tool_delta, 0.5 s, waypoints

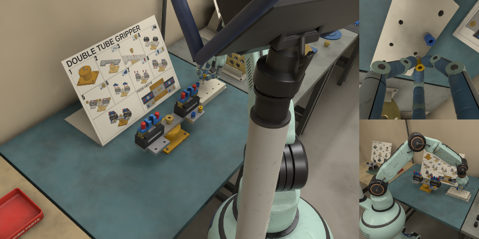R 167 821 1124, -20 97 15, -76 -24 61, 9, tips 0 -12 146, 11 6 146, -11 6 146. Base. Camera 889, 6 69 72, 100 -8 0

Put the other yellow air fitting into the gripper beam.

R591498397500500500491t500510495i486493492m513494492
